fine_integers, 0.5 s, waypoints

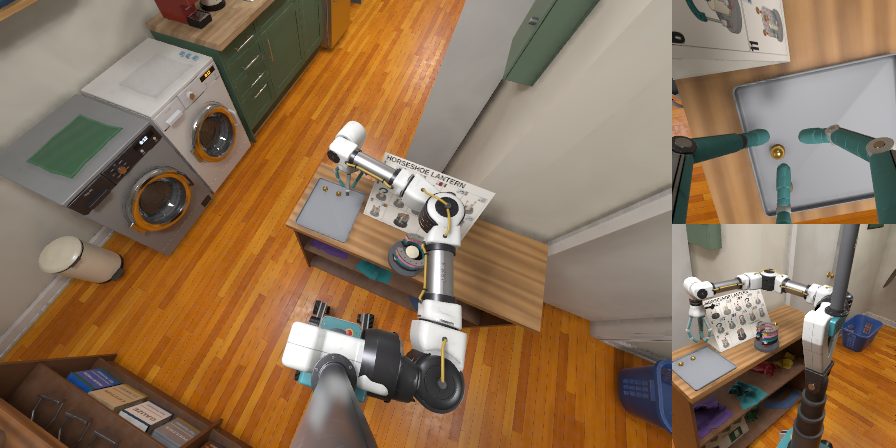R 634 106 121, -1 -1 -100, -63 77 0, 36, tips 0 -24 200, 21 12 199, -22 12 199. Base. Camera 60 11 1013, 40 11 -91, 25 -97 0
63361,10610,12110,10496,-29445,17,3576,0,-2401,19951,2093,1211,19923,-2152,1202,19926,0,0,0

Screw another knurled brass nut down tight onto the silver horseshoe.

66368,15089,4904,15211,-27481,2,3647,0,-2420,19956,2096,1223,19917,-2176,1274,19935,-4,1,0
